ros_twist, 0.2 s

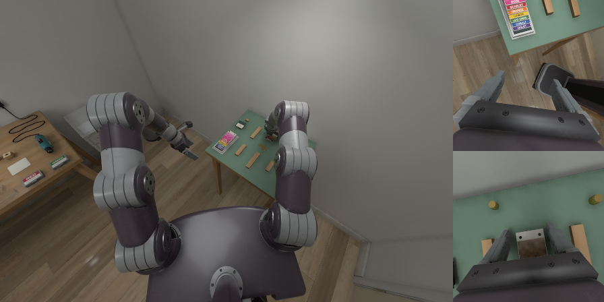R 612 -393 29, 35 -36 -87, -71 -70 0, 75. L 481 107 112, 2 -43 -90, -96 -26 10, 94. Base. Camera 15 -10 761, 56 -7 -83, -13 -99 0

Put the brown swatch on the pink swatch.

right_twist: {linear: {x: 0.001, y: 0.002, z: 0.000}, angular: {x: 0.00, y: 0.00, z: 0.00}}
right_gripper: {position: 0.075}
left_twist: {linear: {x: 0.000, y: 0.000, z: 0.000}, angular: {x: 0.00, y: 0.00, z: 0.00}}
left_gripper: {position: 0.094}
cmd_vel: {linear: {x: 0.000, y: 0.000}, angular: {z: 0.00}}
